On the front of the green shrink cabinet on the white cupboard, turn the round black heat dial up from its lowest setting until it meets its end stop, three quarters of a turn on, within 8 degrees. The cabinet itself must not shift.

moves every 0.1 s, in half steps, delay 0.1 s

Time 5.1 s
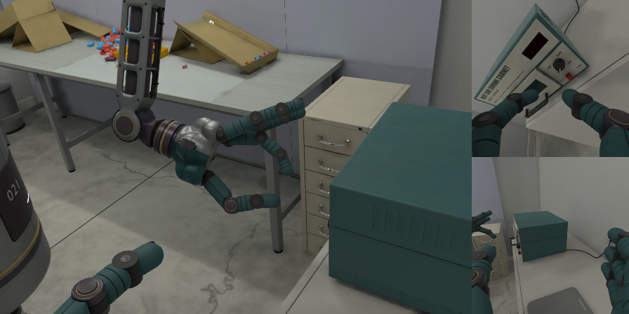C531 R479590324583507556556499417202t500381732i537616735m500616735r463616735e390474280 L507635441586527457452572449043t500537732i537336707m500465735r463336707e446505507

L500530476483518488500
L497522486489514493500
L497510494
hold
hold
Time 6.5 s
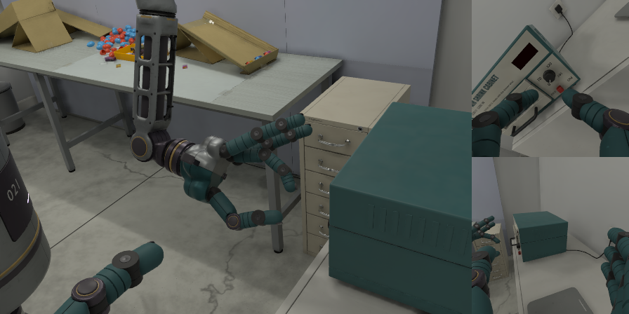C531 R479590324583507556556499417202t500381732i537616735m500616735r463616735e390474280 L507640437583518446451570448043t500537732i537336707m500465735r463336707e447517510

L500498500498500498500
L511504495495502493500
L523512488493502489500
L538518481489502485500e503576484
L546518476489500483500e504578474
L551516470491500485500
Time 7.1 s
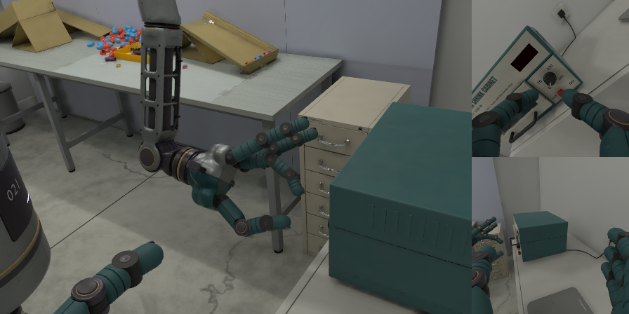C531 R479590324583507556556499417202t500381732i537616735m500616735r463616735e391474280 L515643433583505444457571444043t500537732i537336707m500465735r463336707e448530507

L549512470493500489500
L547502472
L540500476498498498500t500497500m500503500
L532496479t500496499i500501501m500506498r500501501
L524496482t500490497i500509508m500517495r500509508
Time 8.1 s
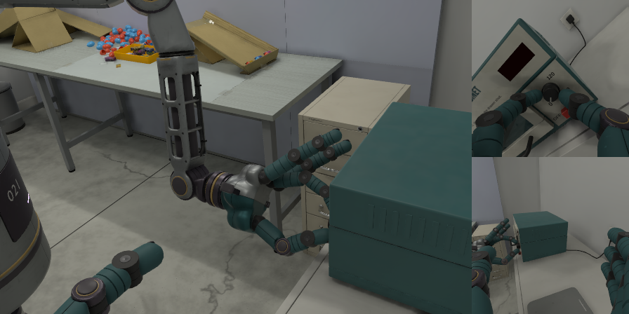C531 R479590324583507556556499417202t500381732i537616735m500616735r463616735e390474280 L529645424583499444461571441030t500530732i537336707m500471735r463336707e448539501

Lt500493497i500503503m500513496r500503503
Lt500484493i500510508m500529489r500510508
Lt500475489i500510508m500541482r500510508
L498496502509500495500t500475489i500510508r500510508
L498496502521500486500t500474489i500510507m500538482r500510507
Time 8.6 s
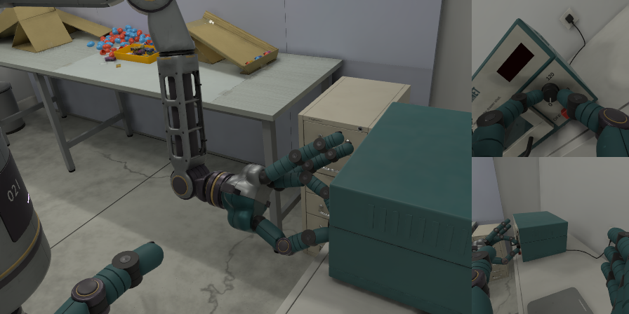C531 R479590324583507556556499417202t500381732i537616735m500616735r463616735e390474280 L530645424583499444462573443023t500527731i537346714m500476733r463346714e449538500

L500496502545500468500i500510507m500538483r500510507
L498496502571498450500i500511507r500511507e510490431
L498498502590498438500i500511507r500511507
L498498500594496434500i500511506r500511506
L498498500594496434500i500511506r500511506
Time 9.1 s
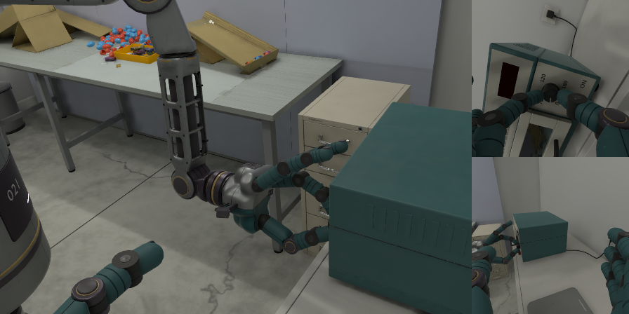C531 R479590324583507556556499417202t500381732i537616735m500616735r463616735e391474280 L530645424582499443496600493022t500527731i537360724m500476733r463360724e451535484

L498498500594496434500i500511506m500538482r500511506
L498498502594496436500i500510505r500510505e495504397
L498500502592494436500
L496500500592494436500
L496500502592494434500
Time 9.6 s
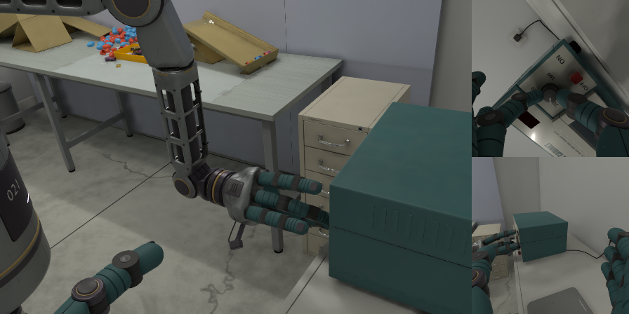C531 R479590324583507556556499417202t500381732i537616735m500616735r463616735e390474280 L530644424582499443547558567022t500526731i537374731m500475734r463374731e449535459

R498496504 L496500502584496441500
L496502502569496452500t500477490i500501501m500537483r500501501
L496502502543494468500t500489496i500501500m500518493r500501500
L496502504517496486500t500501500i500499500m500500501r500499500
L493502505502496498500i500499500m500499500r500499500
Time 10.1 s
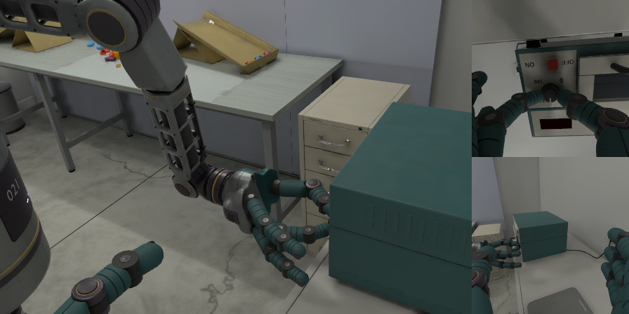C531 R479590324583507556556499417202t500381732i537616735m500616735r463616735e391474280 L530644424582499443556487582023t500527731i537376732m500475734r463375732e445539443

Lt500501500m500499500
L489500507489498507500t500502500m500499499
L487496509477500514500t500503500i500501500m500497500r500501500
L487496509455500530500t500506500i500483491m500495500r500483491
L493494505434502544500i500478487r500478487
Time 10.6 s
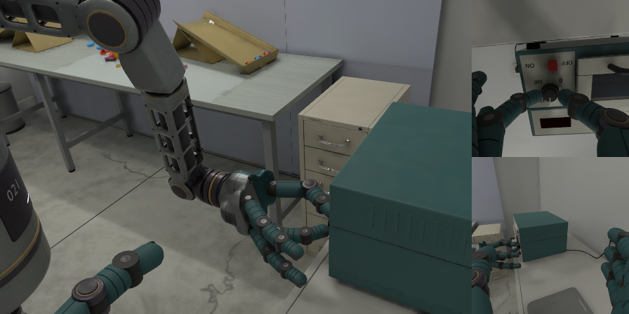C531 R479590324583507556556499417202t500381732i537616735m500616735r463616735e391474280 L528645425583499444556499583030t500530731i537374732m500472734r463374732e447538448

L498496504421504555500i500475485m500497500r500478487
L500496504417504557500t500502501i500479485r500479485e516488586
L498496502416506559500t500502501i500483488r500483487
L498494502419506557500i500489491m500499500r500487490
L498496502419506557500i500494495
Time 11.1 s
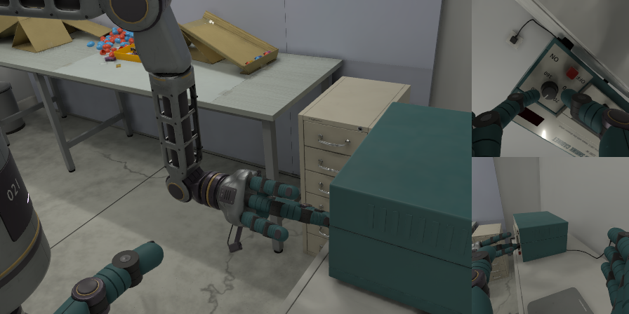C531 R479590324583507556556499417202t500381732i537616735m500616735r463616735e391474280 L528645425584498446536576554039t500535732i537340710m500468734r463341711e451535471

L498496502419506557500r500497498
L498496502419508557500e499504578
L498494504419508557500i500499499
L498496504417506557500r500499499
L498496504417506555500t500499500
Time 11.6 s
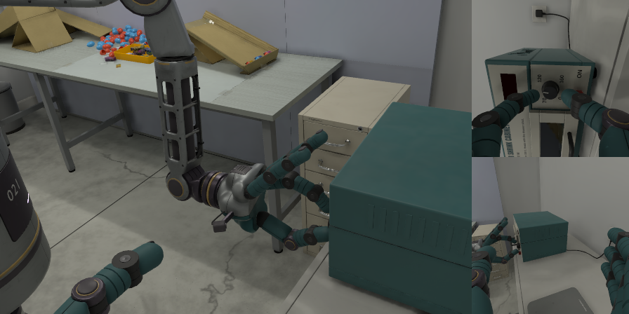C531 R479590324583507556556499417202t500381732i537616735m500616735r463616735e390474280 L528645425584499445490598483040t500535732i537336707m500467734r463338708e450536492

L502496500430506546500t500498499i500501500m500502499e491514551
L509498495451506534500t500493498i500506505m500509497r500502501
L509496491472506520500t500495500i500499500m500505500r500498498
L507496495m500507501
Lt500497501m500500502
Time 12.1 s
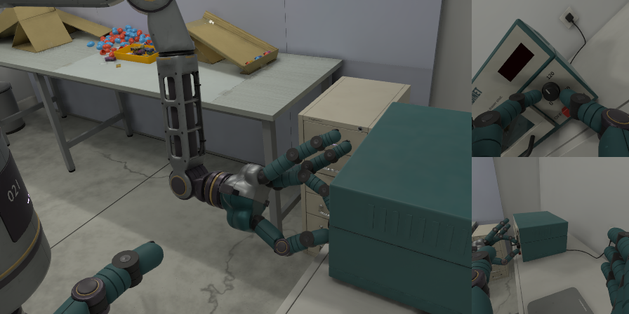C531 R479590324583507556556499417202t500381732i537616735m500616735r463616735e390474280 L530645424583499444461570441029t500531731i537337708m500473733r463342712e448538501

Lt500502501m500503501
Lt500495498i500502502m500507497r500497497
Lt500484494i500507506m500523491r500502501
Lt500474489i500510508m500536483r500506505
L498498500509500495500t500473489i500510508m500538482r500509507
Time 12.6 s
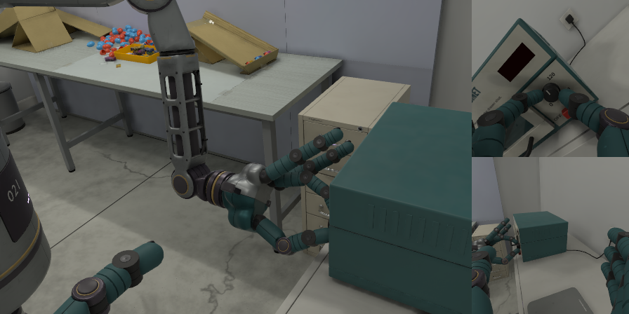C531 R479590324583507556556499417202t500381732i537616735m500616735r463616735e390474280 L530645424583499444461571442024t500529731i537339710m500476733r463344714e449538500

L498498500521498486500t500473489i500510508m500538482r500508506
L496498498543498470500i500510507r500507505
L496500498566498454500i500511507r500503502
L498500500581498445500i500511507r500501500
L496500500583498443500t500475490i500511507r500499499
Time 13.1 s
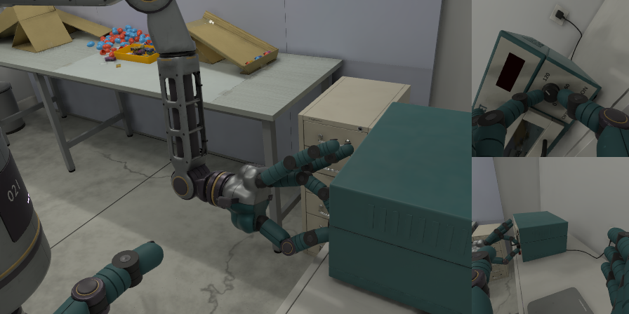C531 R479590324583507556556499417202t500381732i537616735m500616735r463616735e390474280 L530645424583499444483595473023t500527731i537356722m500476733r463359725e450536490

L496500500583498443500i500511506
L496500500584496441500i500510506r500495497e500498408
L496500500586496441500i500508504
L496502500586496441500i500507503
L496502500583496443500
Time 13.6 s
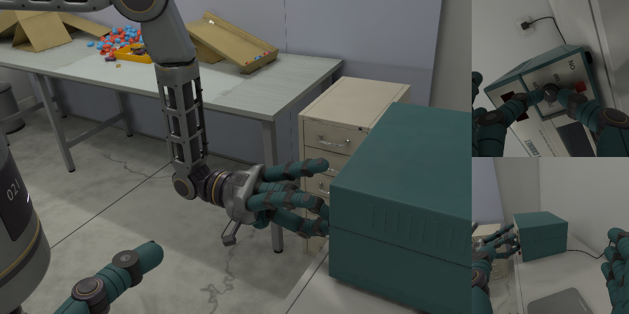C531 R479590324583507556556499417202t500381732i537616735m500616735r463616735e391474280 L530644424582499443533582546023t500527731i537370730m500476734r463359725e451534468

L496502500581494443500t500476490i500504501
L496502500575494447500
L496502500564496454500
L496502500549496466500t500477490m500538482
L496502502534496477500
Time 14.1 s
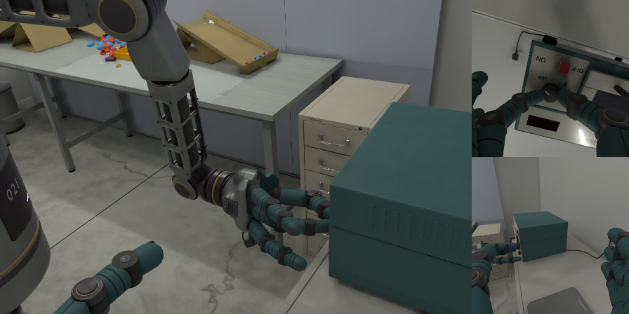C531 R479590324583507556556499417202t500381732i537616735m500616735r463616735e391474280 L530644423582499443557515581023t500527731i537376732m500476734r463358724e447537449

L498502502519496488500
L498502502
L498502502502498498500
hold
Lt500477491m500536483
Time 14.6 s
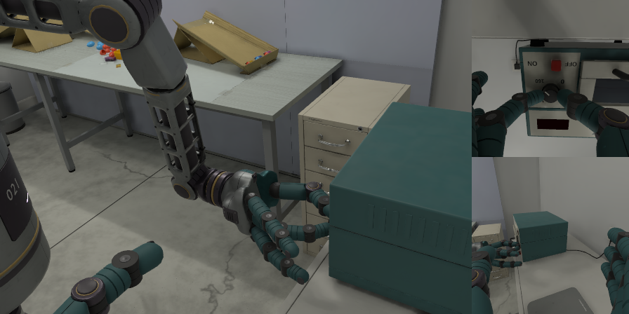C531 R479590324583507556556499417202t500381732i537616735m500616735r463616735e391474280 L530644423582499443557500582022t500527731i537376732m500476734r463358724e446538447

Lt500489496m500518493
L496500504t500501500m500501500
L494500503m500499500
L491500505m500501500
L485500511m500500499
L478498516t500501500m500499500
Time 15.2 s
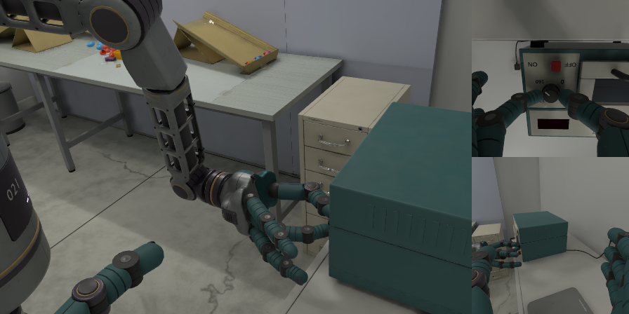C531 R479590324583507556556499417202t500381732i537616735m500616735r463616735e391474280 L529645424583499444556500583026t500529731i537376732m500475734r463358724e446538447

L466492523502500504500t500508500i500489495m500491500r500494496
L455486528507500513500t500514501i500475486m500485501r500486490
L445478535514500521500t500519501i500473485m500481501r500486489e498424474
L438470541520500528500i500475484m500485500r500492493
L438464543521500530500t500510500i500483487m500491500r500493495
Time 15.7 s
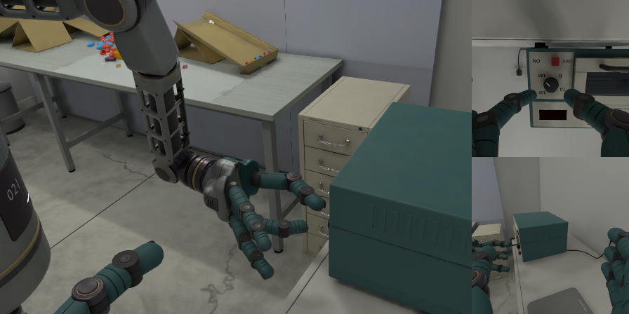C531 R479590324583506556556499417202t500381732i537616735m500616735r463616735e391474280 L515642433582519446555500583063t500547732i537344714m500455734r463350719e446524443

L440462539521500532500i500490491r500492494
L451466532519500530500i500495495r500492494
L462470525518500528500i500496496r500493494
L474478516514500523500i500496497r500493493
L485482509511500517500r500494494
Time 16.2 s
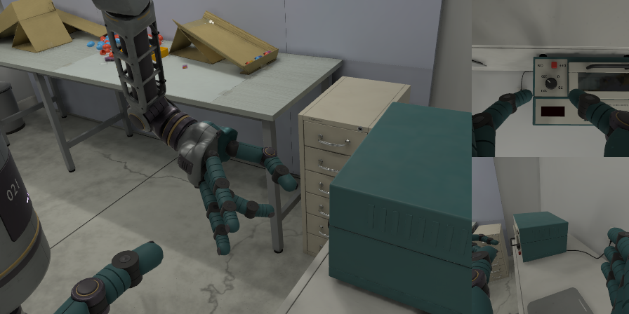C531 R479590324583506556556499417202t500381732i537616735m500616735r463616735e391474280 L504636440574546451555500584068t500550732i537343713m500453734r463342712e441497435

L493488505505500511500
Li500494494r500496497
L498496504i500494494
Li500494494r500494494
Lr500495496
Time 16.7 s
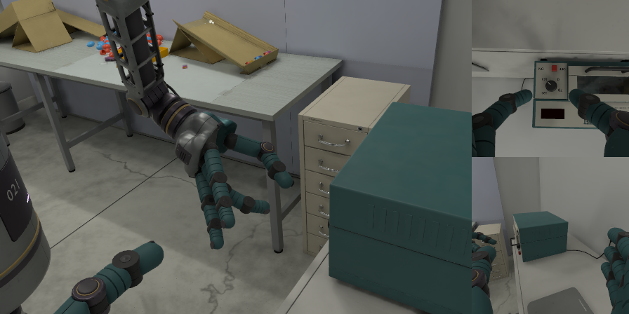C531 R479590324583507556556499417202t500381732i537616735m500616735r463616735e391474280 L504635440573549452555501583068t500550732i537342712m500453734r463339709e439493434

Li500494494
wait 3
Li500494494
hold
hold
Li500493494
Li500493494
hold
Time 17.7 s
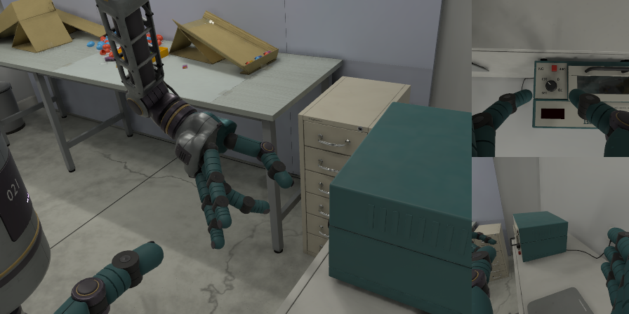C531 R479590324583507556556499417202t500381732i537616735m500616735r463616735e391474280 L504635440573549452555501584068t500550732i537341711m500453734r463336706e439493434

Li500497497
hold
Li500499499
Li500496496
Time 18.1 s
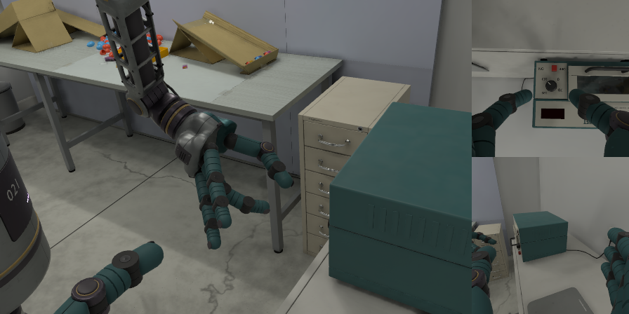C531 R479590324583507556556499417202t500381732i537616735m500616735r463616735e391474280 L504635440573549452555501584068t500550732i537339710m500453734r463336706e439493434

hold
Li500496496
Li500496496
done
